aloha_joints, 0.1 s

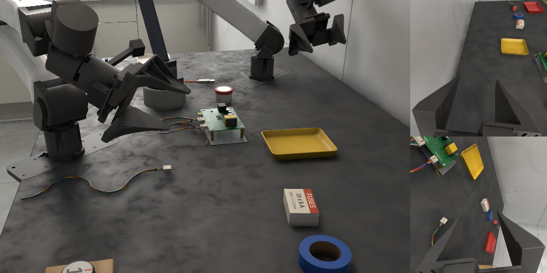R joints -7 -70 165 30 58 72, 248 -195 111, 75 45 -49, 43 22 87, 75. L joints -42 -54 157 53 39 105, 262 266 134, 71 -41 -57, -61 -76 -21, 75. Camera 746 -641 379, -62 65 -43, 73 69 -1
[-0.726, -0.950, 2.743, 0.921, 0.675, 1.839, 1.00, -0.116, -1.219, 2.874, 0.525, 1.012, 1.250, 1.00]

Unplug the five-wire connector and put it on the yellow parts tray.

[-0.726, -0.950, 2.743, 0.921, 0.675, 1.839, 1.00, 0.040, -1.182, 2.838, 0.525, 1.088, 1.104, 1.00]
